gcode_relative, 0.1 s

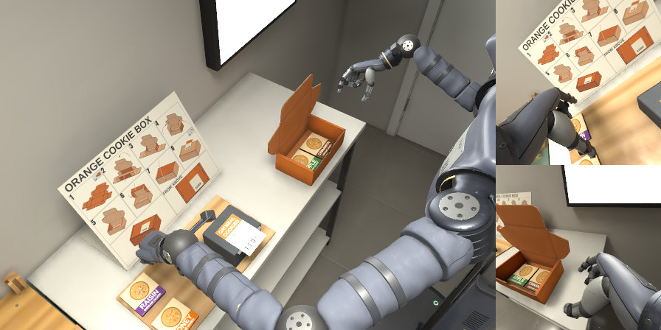R 467 -348 974, -1 65 -76, 100 1 0, 47, tips 15 4 124, 15 89 125, 6 44 74, -10 40 66, -21 39 60. L 614 440 970, 0 0 -100, -99 10 0, 65, tips 15 8 124, 15 -101 125, 6 -44 74, -10 -40 66, -22 -39 60. Base. Camera 156 757 1962, 35 -53 -78, -85 -53 -2

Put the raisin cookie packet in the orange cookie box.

T1 G91 G1 X0.0 Y0.0 Z0.0 A0.0 B0.0 C0.0 S47.0
T2 G91 G1 X10.1 Y21.5 Z-7.6 A0.1 B0.3 C-0.2 S65.6
